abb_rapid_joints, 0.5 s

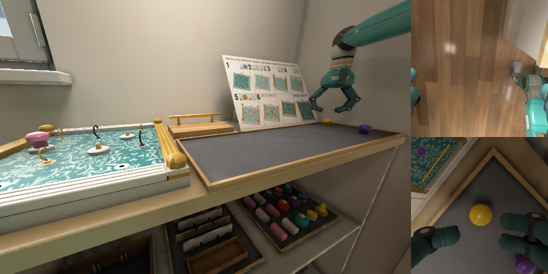R joints 82 97 -57 55 -79 89 -65, 477 -665 859, 0 0 -100, -71 -71 1, 37, tips 0 -27 130, 12 27 131, -12 26 131. L joints 97 124 -53 131 -65 94 -52, 330 396 954, -2 8 -100, 2 -100 -8, 126, tips 0 75 145, 12 -74 147, -12 -74 147. Torso joints 356. Base. Head -23 17. Camera 177 -36 922, 88 -37 -29, -39 -92 0
T_ROB_R: MoveAbsJ [81.7,97.4,-57.0,54.6,-79.0,89.4,-64.7], vmax, fine, tool0;
T_ROB_R: g_MoveTo 36.8;
T_ROB_R: Set_thumb [0.0,-27.4,129.6];
T_ROB_R: Set_index [11.5,26.9,131.0];
T_ROB_R: Set_middle [-11.5,26.2,130.8];
T_ROB_L: MoveAbsJ [97.4,123.8,-52.9,130.9,-64.8,93.6,-52.0], vmax, fine, tool0;
T_ROB_L: g_MoveTo 126.1;
T_ROB_L: Set_thumb [0.0,75.3,145.5];
T_ROB_L: Set_index [11.5,-74.1,146.5];
T_ROB_L: Set_middle [-11.5,-74.1,146.5];
Set_torso [355.6];
Set_base [0.0,0.0,0.0];
Set_head [-22.8,17.2];

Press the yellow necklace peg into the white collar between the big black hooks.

T_ROB_R: MoveAbsJ [80.0,97.3,-62.5,56.5,-75.8,82.7,-64.2], vmax, fine, tool0;
T_ROB_R: g_MoveTo 37.0;
T_ROB_R: Set_thumb [0.0,-27.3,129.6];
T_ROB_R: Set_index [11.5,27.0,130.9];
T_ROB_R: Set_middle [-11.5,26.2,130.7];
T_ROB_L: g_MoveTo 126.0;
Set_base [0.0,0.1,0.0];
Set_head [-22.7,17.2];
